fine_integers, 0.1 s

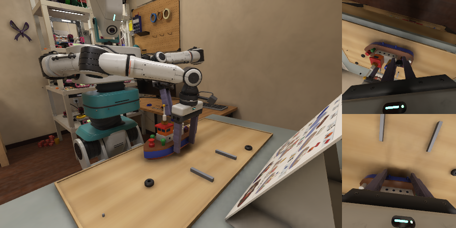R 527 14 861, -10 -1 -99, 3 -100 1, 84. L 388 82 947, 40 -18 -90, -29 91 -31, 26. Base. Camera 890 -449 1161, -65 70 -29, 74 67 -3
52704,1416,86078,31294,444,-1603,8410,38818,8217,94680,-4926,26988,-3564,2551,0,0,0

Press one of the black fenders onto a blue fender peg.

52712,1396,86079,31305,440,-1597,8410,36664,5062,91555,-1661,27149,-911,0,25,-2,1
